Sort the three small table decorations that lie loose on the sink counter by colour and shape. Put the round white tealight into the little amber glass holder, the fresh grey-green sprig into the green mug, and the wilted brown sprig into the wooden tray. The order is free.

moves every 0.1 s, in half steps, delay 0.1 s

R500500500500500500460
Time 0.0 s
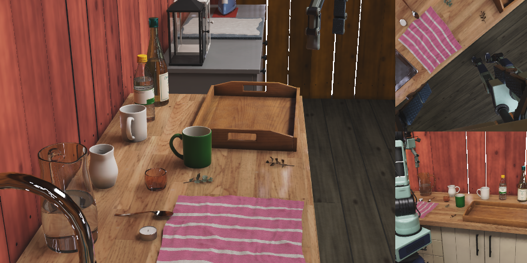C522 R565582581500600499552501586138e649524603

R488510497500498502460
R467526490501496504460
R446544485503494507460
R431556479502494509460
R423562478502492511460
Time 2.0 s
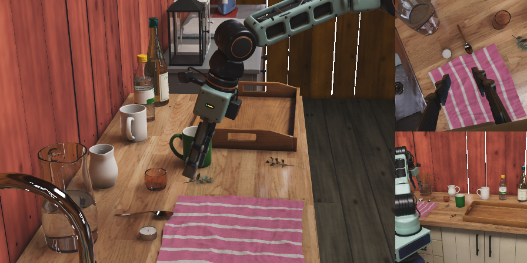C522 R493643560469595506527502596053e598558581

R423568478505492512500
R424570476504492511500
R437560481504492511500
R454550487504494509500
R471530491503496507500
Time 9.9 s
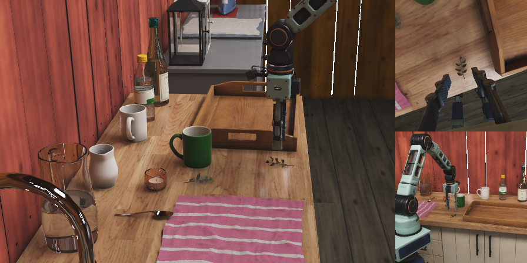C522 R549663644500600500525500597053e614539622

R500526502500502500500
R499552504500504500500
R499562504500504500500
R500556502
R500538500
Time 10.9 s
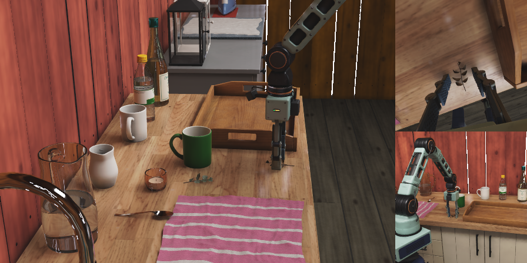C522 R549678645500600500527500596053e607545625

R500500498500502500484
R502500499500502500476
R502500499500500500500
R502500500500500500484
R502500500
R504498499
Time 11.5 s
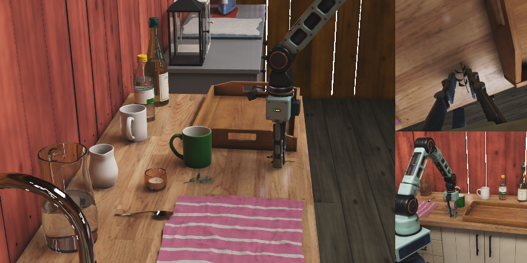C522 R549678645500600500528500596025e607545625

R502490500
R500476502
R499452512
R499434522
R497440528
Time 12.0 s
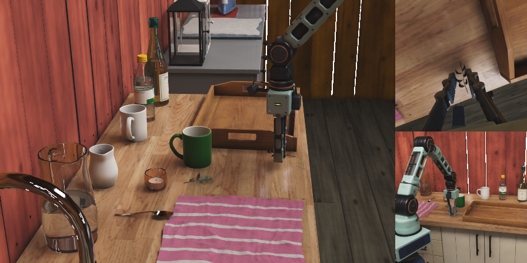C522 R550672646500600500528500596026e610542624

R498456526
R498480516
R499494506
hold
hold
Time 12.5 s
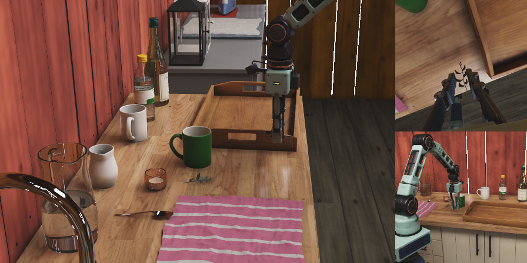C522 R549662651500600500528500596027e614539625

hold
R497480512500496500500
R493458529500494500500
R486456558500494500500
R480468584500492500500
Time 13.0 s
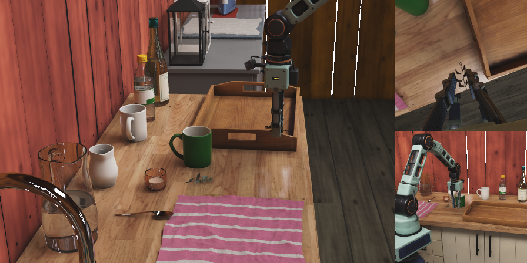C522 R549657654500600500526500597025e616539626

R476486599500492500500
R476504599500492500500
R478524593500490500500
R480542586500490500500
R483562572502492500500
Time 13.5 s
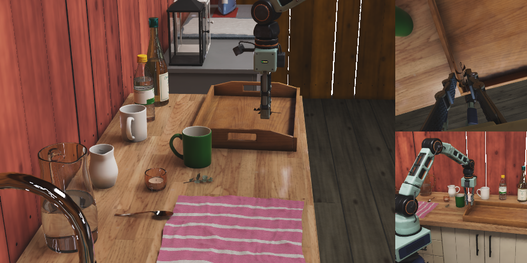C522 R543655678500600500518500598025e610547638

R488572551501494502500
R492564527501494502500
R497548512
R498530501
R500516500500500500528
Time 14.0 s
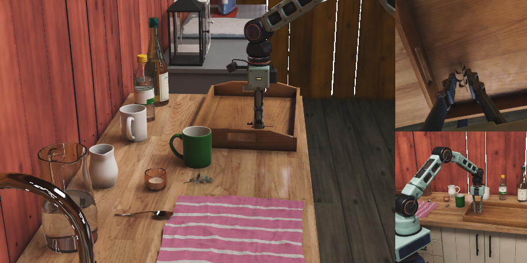C522 R540671691500600500512500599025e603559648

R500506500
hold
hold
hold
hold
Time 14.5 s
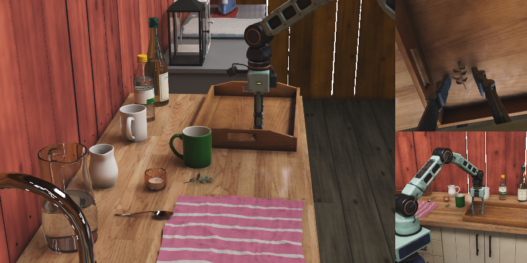C522 R540674691500600500512500599053e602560648

hold
hold
hold
hold
hold
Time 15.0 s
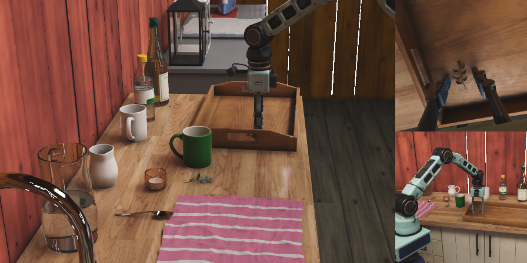C522 R540674691500600500512500599053e602560648

R500484500
R499462498
R494432490502496500500
R488408481500494500500
R481400469500492500500
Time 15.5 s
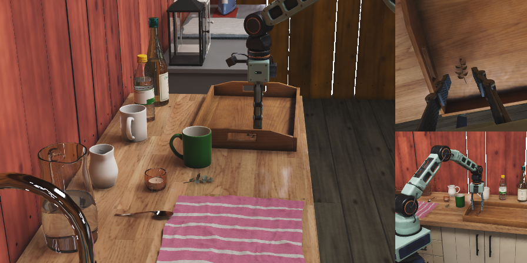C522 R539663690500600500510500599053e605557646

R475408459500492500500
R464418444500492498500
R457428432500492498500
R453446423500492500500
R450460418498492500500
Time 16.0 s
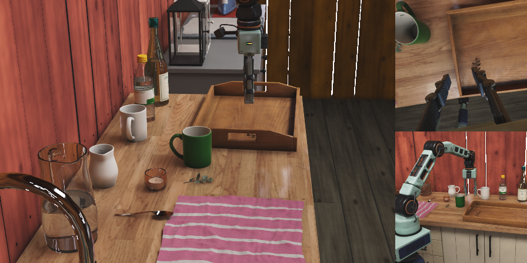C522 R530640675500600501503499600053e607550638

R445474411498492500500
R444488408500492500500
R444500407500492500500
R444510408500492500500
R445524411500492500500
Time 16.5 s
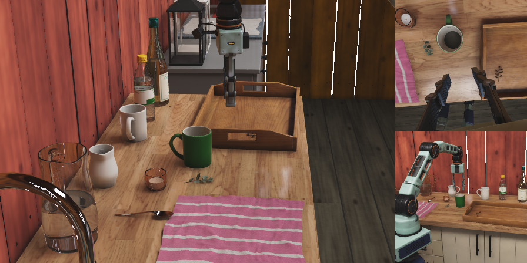C522 R516635650500600501495499600053e600552629

R445536411500492500500
R450550418500492502500
R454562425498492501500
R461576439498492501500
R468586451500492502500
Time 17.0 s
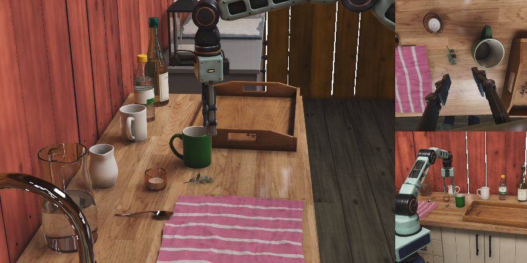C522 R502648628500600500488500599053e589564620

R483578469500494502500
R493556486500496502500
R499530498
hold
R500500500500500500500
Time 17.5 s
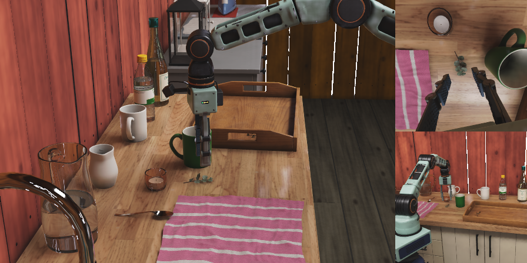C522 R499663623500600500484500599053e584572617

hold
hold
R502526500500496500500
R502550500500492500500
R500560500500492500500
R500556502500494500500
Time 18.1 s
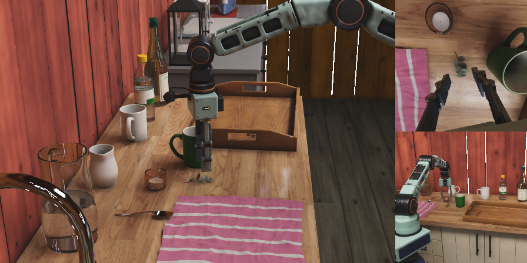C522 R499669623500600500481500598053e583574617

R500538502
R500522500
hold
hold
hold
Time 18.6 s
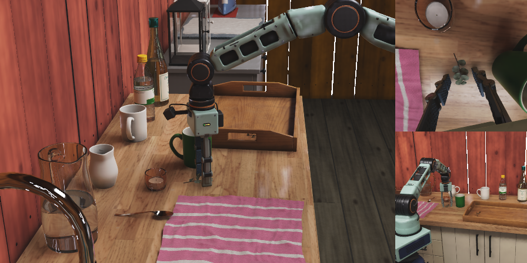C522 R499678623500600500478500598053e581578618

R500500500500500500484
R498500500500500500479
hold
R496502499500500500485
hold
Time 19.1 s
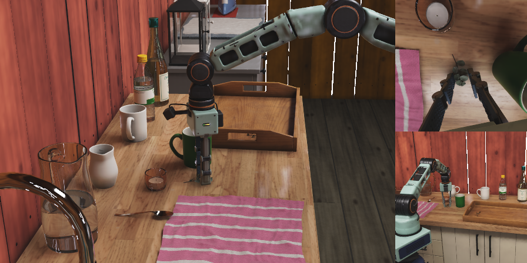C522 R498678623500600500478500598030e581578618

R496498499
R498490500
R500478502
R499454506
R498438510
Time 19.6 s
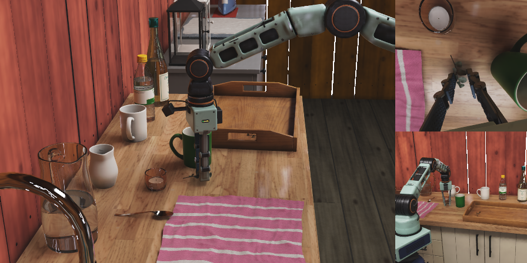C522 R498674623500600500478500598029e581578618

R499438514
R499452514
R498476508
hold
hold
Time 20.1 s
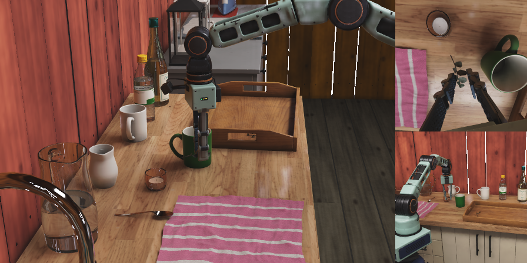C522 R497662625500600500478500598028e583574619

hold
R500492500506492501500
R502484499509482504500
R502478499515474506500
R500476500519472507500
R500474502519470507500
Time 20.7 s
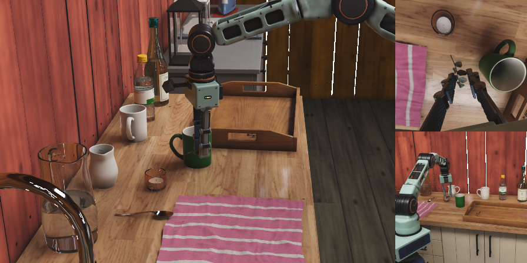C522 R498659625497600507467493594028e585569616

R500474502519468505500
R501474506522468503500
R501476506522470501500
R500478510522470501500
R498478510522470501500
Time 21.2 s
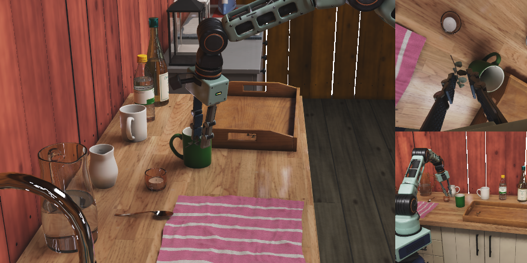C522 R498652627488596524442474577029e590561610

R499478512525472500500
R499480512525472498500
R499482514524472495500
R499482514524472495500
R498482516526472496500
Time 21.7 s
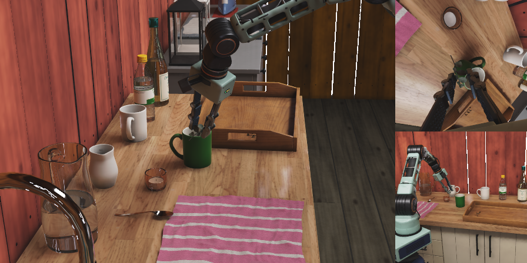C522 R498647630481589540424460551029e594556605

R499482514526472496500
R498484518526474494500
R496486518527476492500
R498488518527476492500
R498488518529476490500
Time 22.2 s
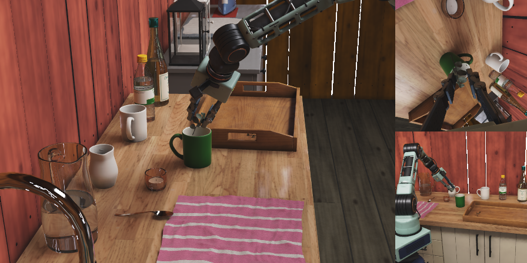C522 R497642635473579555412456520029e596553600

R497488520529478490500
R497490520527478490500
R497490522528478488500
R497490522530480487500
R497494520530482487500
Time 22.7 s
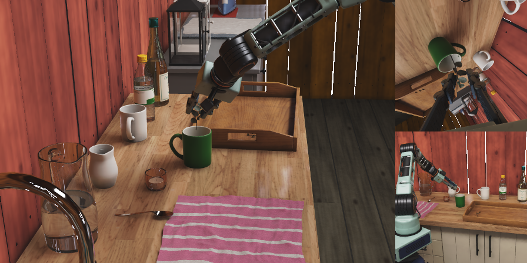C522 R496639640466565568407464489029e597553596

R497494522530482487500
R496494524530482487500e496512474
R496496524530484485500
R496500524530484485500
R496502524530486487500
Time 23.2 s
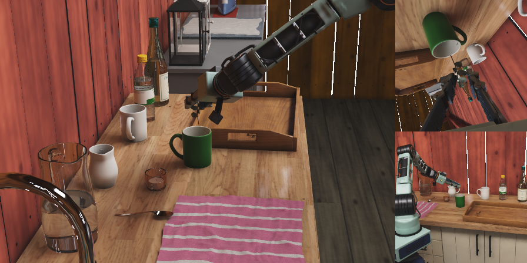C522 R495637646462550578408483466029e596556590

R498506518526488488500
R500508508519492490500
R501506506
hold
hold
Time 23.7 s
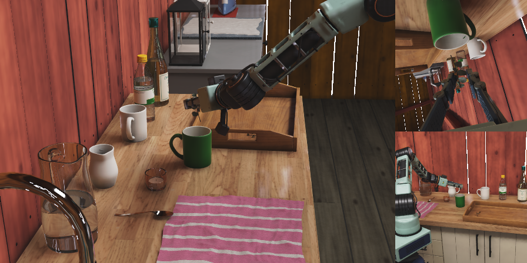C522 R495639650459537583410500456029e594561587

hold
R501520494
R504538491
R502548492
R503546497
R502540500
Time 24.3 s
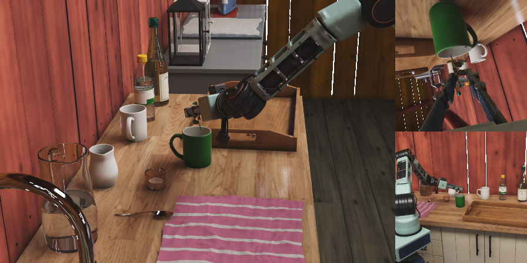C522 R495645649459537583410500456028e591564585

R500530500
R500518500
R500510500500500500517
hold
R500500500
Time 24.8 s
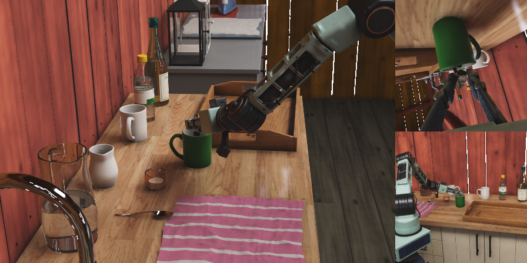C522 R495652649459537583410500456029e589569584

hold
hold
hold
hold
hold
